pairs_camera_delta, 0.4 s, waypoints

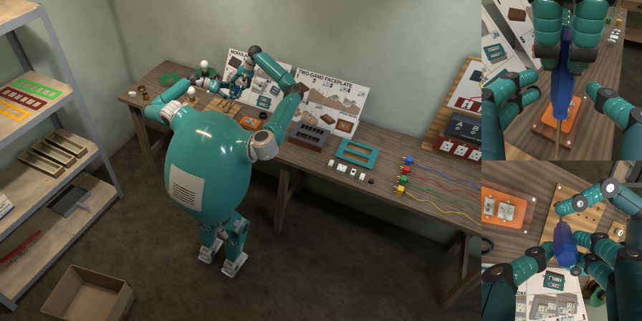R -14 -391 1852, -36 60 72, -93 -30 -21, 13, tips 0 -14 145, 12 19 147, -12 13 146. L -36 -369 1877, 94 30 18, -10 73 -68, 50, tips 0 35 145, 12 -33 147, -12 -33 147. Base. Camera 2171, 0 -68 -73

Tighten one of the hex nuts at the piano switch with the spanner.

R: position x=+7 y=+2 z=-4 rotation rx=-0.4 ry=+1.3 rz=-1.2 grip=-12 thumb thumb_x=+0 thumb_y=+12 thumb_z=-5 index index_x=+0 index_y=-12 index_z=-4 middle middle_x=+0 middle_y=-8 middle_z=-3 | L: position x=-18 y=+8 z=+2 rotation rx=+0.3 ry=+0.0 rz=-0.1 thumb thumb_x=+0 thumb_y=+0 thumb_z=+0 index index_x=+0 index_y=+0 index_z=+0 middle middle_x=+0 middle_y=+0 middle_z=+0
